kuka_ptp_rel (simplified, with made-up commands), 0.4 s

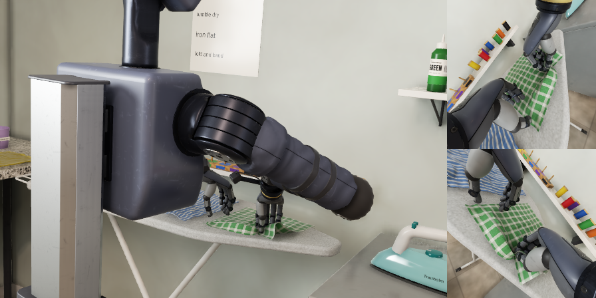R joints 61 22 -82 92 -138 56 -143, 547 29 895, 0 0 -100, 78 62 0, 0, tips 16 48 121, 24 58 126, 3 57 125, -12 52 121, -27 54 109. L joints 49 53 -69 115 38 -57 43, 513 167 920, 4 -1 -100, -92 39 -4, 39, tips 15 -20 125, 21 -74 126, 4 -74 125, -13 -74 122, -28 -76 109. Torso joints 760. Base. Camera -639 -814 1403, 75 64 -19, 66 -75 7

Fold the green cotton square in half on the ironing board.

R: PTP_REL {A1 0.11, A2 0.10, A3 -0.12, A4 -0.05, A5 0.42, A6 -0.41, A7 -0.75}
L: PTP_REL {A1 -0.37, A2 -0.29, A3 0.24, A4 0.49, A5 -1.20, A6 -1.14, A7 1.77}
L: GRIP(46.5)
L: SET_thumb({thumb_x -0.2, thumb_y 3.0, thumb_z -0.1})
L: SET_index({index_x 0.0, index_y -3.2, index_z 0.0})
L: SET_middle({middle_x -0.1, middle_y -3.2, middle_z 0.0})
L: SET_ring({ring_x 0.0, ring_y -3.3, ring_z 0.0})
L: SET_little({little_x 0.0, little_y -3.3, little_z 0.0})
